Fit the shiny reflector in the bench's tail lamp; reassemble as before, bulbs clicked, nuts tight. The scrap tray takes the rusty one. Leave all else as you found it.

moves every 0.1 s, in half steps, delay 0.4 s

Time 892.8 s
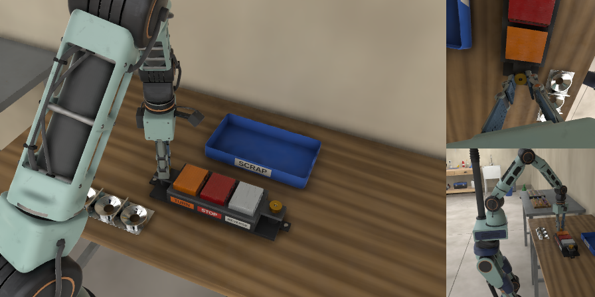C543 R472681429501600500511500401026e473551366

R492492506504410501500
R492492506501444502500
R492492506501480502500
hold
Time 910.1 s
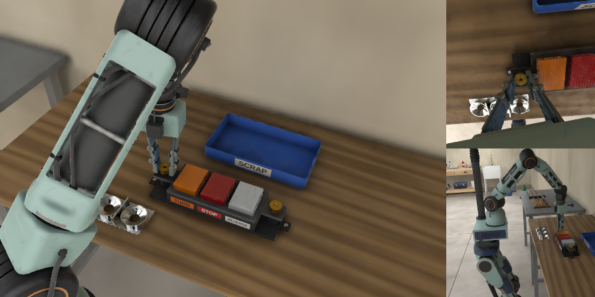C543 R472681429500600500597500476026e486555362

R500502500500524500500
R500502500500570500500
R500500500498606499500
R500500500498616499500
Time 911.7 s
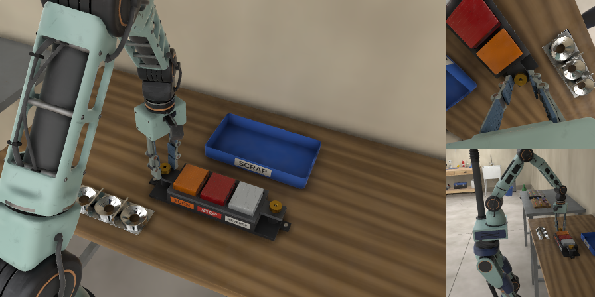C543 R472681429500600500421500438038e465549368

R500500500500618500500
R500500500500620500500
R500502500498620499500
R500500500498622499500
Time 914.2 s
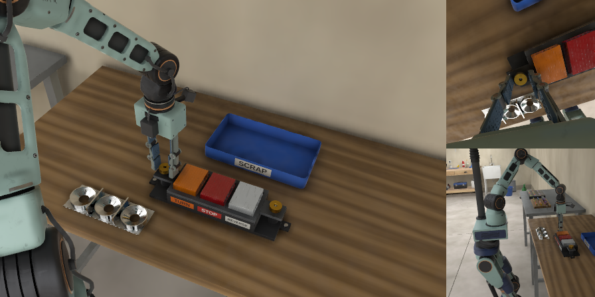C543 R471680429500600501586501450036e427555379

R500500500500480500500
R500500500498434499500
R500500500498398499500
R500500500499386502500
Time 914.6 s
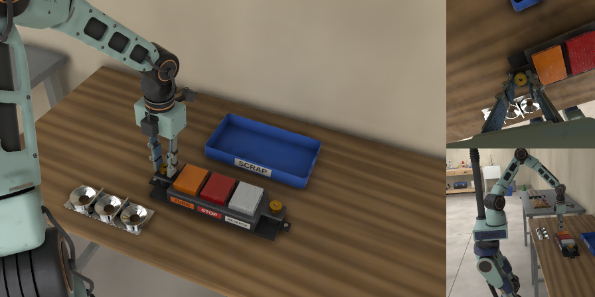C543 R471680429500600501586501450026e427555379

R500500500499386502500
R500502500499386502500
R500502500499384502500
R500500500499384502500
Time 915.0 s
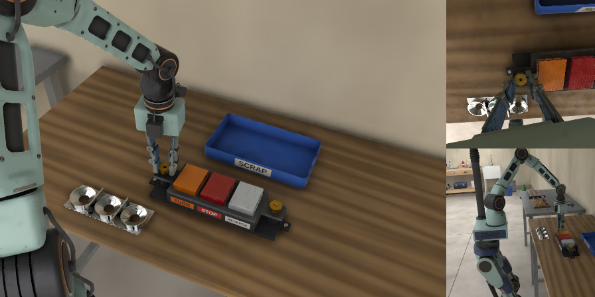C543 R471680429500600500600500501026e433553377

R500500500499384502500
R500502500499386502500
R500502500499386502500
R500502500499386502500
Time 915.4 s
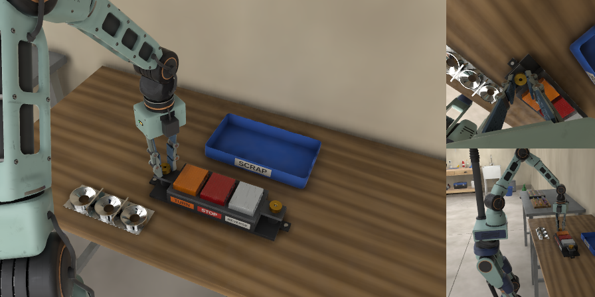C543 R472680429500600500573500569026e439551375

R500502500499386502500
R500502500499386502500
R500502500499386502500
R500502500499386502500
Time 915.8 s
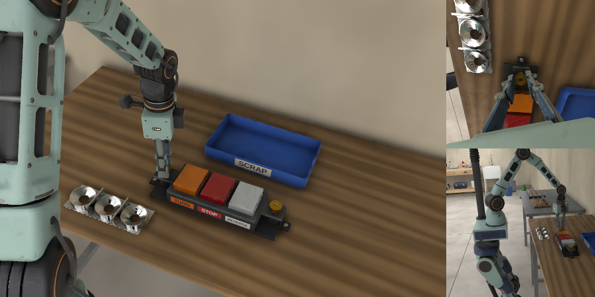C543 R472680429501600500484500599026e448549372

R500502500500386500500
R500500500500386500500
R500500500499388502500
R500500500500384500500
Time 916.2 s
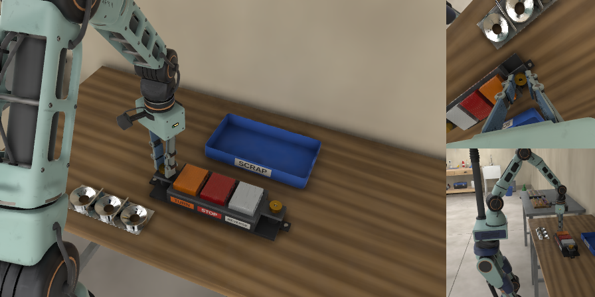C543 R472680429501600500421501561026e454548371

R498500499502386501500
R498500499501386502500
R498500499502384501500
R498500499500386500500
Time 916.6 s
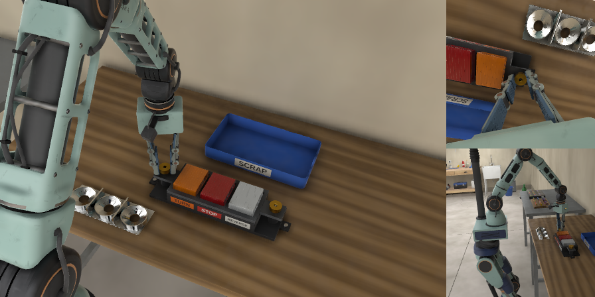C543 R472680429501600500405501470026e462549368

R500500500500384500500
R500500500502384501500
R498500499502388501500
R498500499502388501500
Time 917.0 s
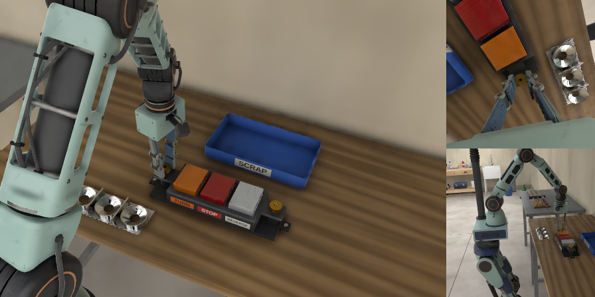C543 R472680429501600500460501409026e470550366

R500498500502384501500
R500496500500386500500
R500494500500402500500
R500490500502432501500
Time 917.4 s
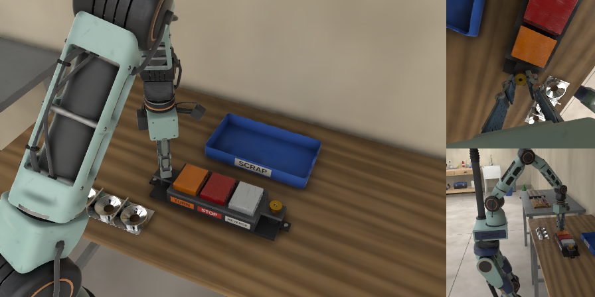C543 R472680429501600500533500406026e476551364

R500490500500462500500
R500494500500486500500
hold
hold
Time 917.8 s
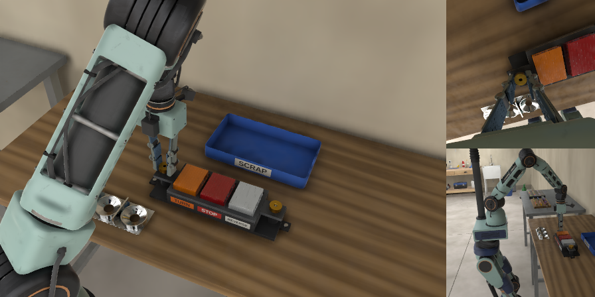C543 R472680429500600500594500465026e485554361

hold
R500484500500508500500
R499470502499520502500
R495464509498554501500
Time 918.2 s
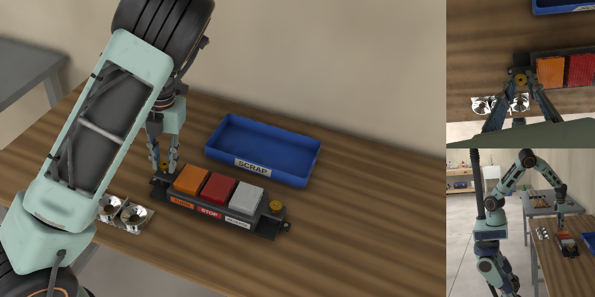C543 R472679429500600500597500476026e485554361

R489470524498586499500
R478482539498606499500
R470492552498614499500
R466498559498614499500
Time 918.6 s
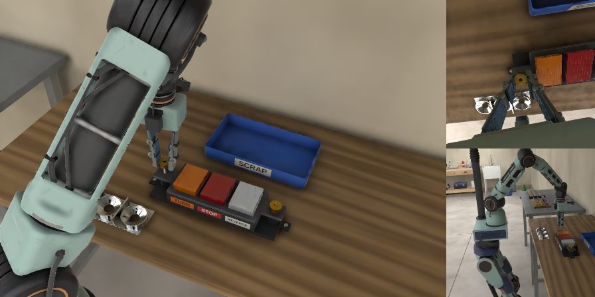C543 R472674429500600500593501464026e482552359

R466500561500618500500
R466502559501616498500
R468502559501616498500
R468502559500616500500
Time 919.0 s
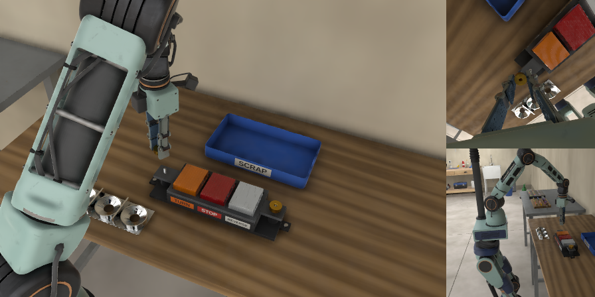C543 R468671436500600500550500414026e475551365

R466502561500618500500
R468502559500618500500
R470508554500616500500
R478524539500616500500
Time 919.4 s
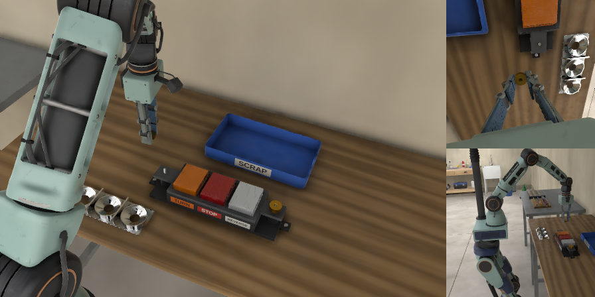C543 R460671451501600500457500410026e463556378

R486542525501616498500
R495556511501616498500
R499564502502616501500
R501564498502608501500
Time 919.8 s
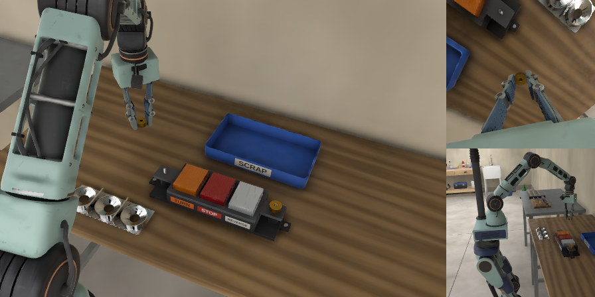C543 R454671462500600499406500465026e455561385

R501560498500600500500
R500544500500566500500
R501530498501532498500
R501512498
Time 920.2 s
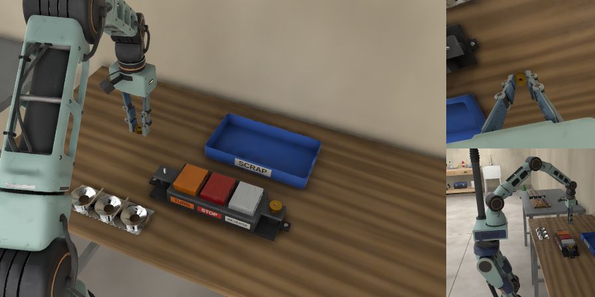C543 R452683466500600500412500548026e448567391

R501504498500502500500
R500502500
hold
R500502500500500500512
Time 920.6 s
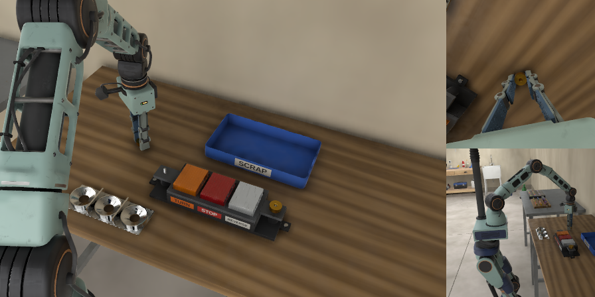C543 R452693466501600500448500586026e443572395

hold
hold
hold
R500496500500504500500
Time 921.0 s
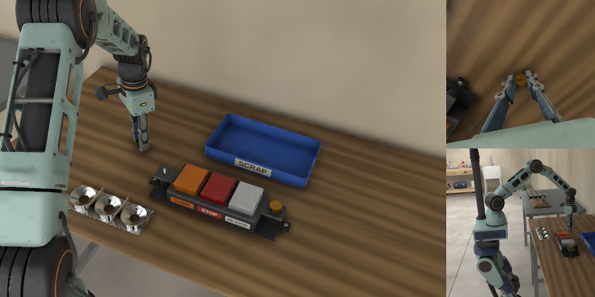C543 R452693465500600500449500586026e443572395

R500466500500522500500
R502432501500544500500
R505400497500566500500
R513390491498580499500
